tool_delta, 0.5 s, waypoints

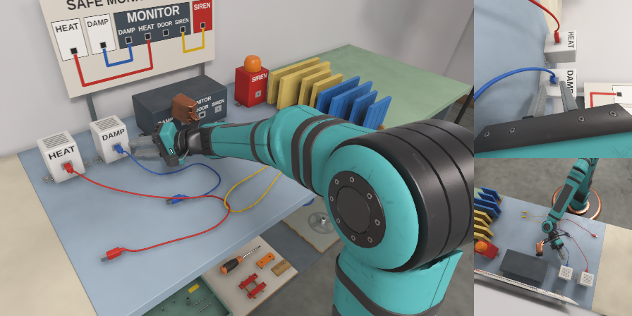R -246 521 689, -96 24 13, -26 -96 -9, 27. Camera 579, 2 62 78, 100 -4 0

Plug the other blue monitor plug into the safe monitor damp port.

R520516442500535437500
